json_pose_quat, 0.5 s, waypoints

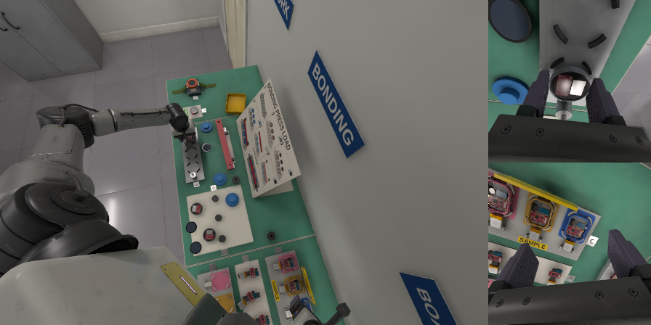R 160 -264 117, 18 -6 -98, -7 -100 5, 94. L 363 529 42, 0 1 -100, -81 59 0, 51. Base. Head 41 69. Camera 202 37 845, 27 24 -93, 65 -76 0
{"right": {"position": [0.160, -0.264, 0.117], "rotation": [0.028, 0.995, -0.031, 0.089], "gripper": 0.094}, "left": {"position": [0.363, 0.529, 0.042], "rotation": [0.005, -0.453, 0.892, 0.005], "gripper": 0.051}, "base": [0.000, 0.000, 0.000], "head": [0.713, 1.199]}

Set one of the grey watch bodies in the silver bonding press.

{"left": {"position": [0.364, 0.530, 0.033], "gripper": 0.047}}
